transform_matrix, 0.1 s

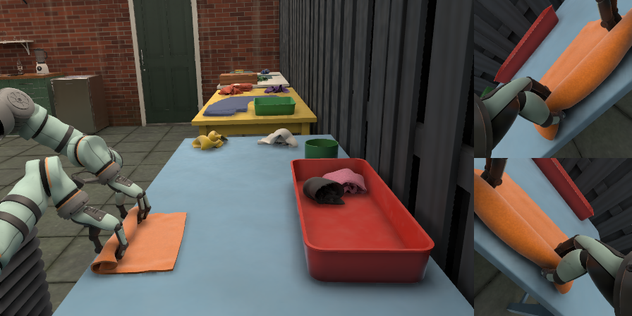R 466 -87 17, 0 -1 -100, 100 -1 0, 15, tips 13 26 104, 18 53 105, 3 53 105. L 465 80 16, 0 0 -100, -100 0 0, 13, tips 13 -24 104, 17 -49 105, 3 -51 105. Base. Camera 780 -773 425, -6 96 -29, 100 5 -4
right matrix: 0.006 1.000 0.003 0.466 1.000 -0.006 -0.006 -0.087 -0.005 0.003 -1.000 0.017; gripper: 0.015; thumb: 0.013 0.026 0.104; index: 0.018 0.053 0.105; middle: 0.003 0.053 0.105
left matrix: 0.001 -1.000 0.005 0.465 -1.000 -0.001 -0.001 0.080 0.001 -0.005 -1.000 0.016; gripper: 0.013; thumb: 0.013 -0.024 0.104; index: 0.017 -0.049 0.105; middle: 0.003 -0.051 0.105
base: 0.000 0.000 0.000

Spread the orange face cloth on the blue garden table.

right matrix: 0.005 0.997 -0.071 0.467 1.000 -0.006 -0.008 -0.087 -0.008 -0.071 -0.997 0.017; gripper: 0.006; thumb: 0.013 0.032 0.103; index: 0.018 0.049 0.104; middle: 0.003 0.050 0.104
left matrix: 0.001 -0.998 -0.065 0.466 -1.000 -0.001 0.002 0.081 -0.002 0.065 -0.998 0.017; gripper: 0.000; thumb: 0.013 -0.030 0.103; index: 0.017 -0.046 0.104; middle: 0.003 -0.049 0.105
